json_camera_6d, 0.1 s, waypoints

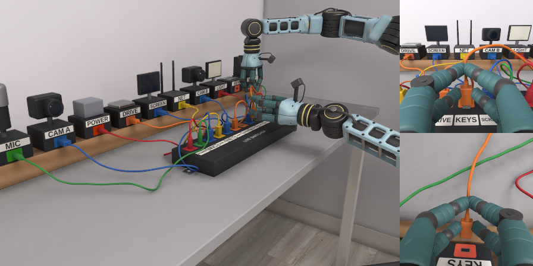R 197 -169 1424, 5 94 32, -57 29 -77, 0, tips 18 -2 130, 19 7 131, -19 13 130, -19 -13 130. L 158 -78 1051, -78 -22 58, 62 -24 75, 0, tips 19 2 131, 19 -7 131, -19 -13 131, -19 13 131. Base. Camera 369, 0 -95 -32
{"right": {"position": [0.197, -0.169, 1.424], "rotation": [0.823, 0.143, -0.549, -0.566, 0.295, -0.770], "gripper": 0.000, "thumb": [0.018, -0.002, 0.130], "index": [0.019, 0.007, 0.131], "middle": [-0.019, 0.013, 0.130], "ring": [-0.019, -0.013, 0.130]}, "left": {"position": [0.158, -0.078, 1.051], "rotation": [0.029, -0.946, -0.323, 0.620, -0.236, 0.748], "gripper": 0.000, "thumb": [0.019, 0.002, 0.131], "index": [0.019, -0.007, 0.131], "middle": [-0.019, -0.013, 0.131], "ring": [-0.019, 0.013, 0.131]}, "base": [0.000, 0.000, 0.000]}

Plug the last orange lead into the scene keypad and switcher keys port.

{"right": {"position": [0.197, -0.169, 1.424], "rotation": [0.823, 0.143, -0.549, -0.565, 0.294, -0.771], "gripper": 0.001, "thumb": [0.018, 0.029, 0.105], "index": [0.019, -0.038, 0.088], "middle": [-0.019, -0.031, 0.092], "ring": [-0.019, 0.031, 0.093]}, "left": {"position": [0.150, -0.073, 1.059], "rotation": [0.030, -0.946, -0.322, 0.620, -0.235, 0.749], "gripper": 0.000, "thumb": [0.019, -0.032, 0.104], "index": [0.019, 0.038, 0.088], "middle": [-0.019, 0.033, 0.092], "ring": [-0.019, -0.033, 0.092]}, "base": [0.000, 0.000, 0.000]}
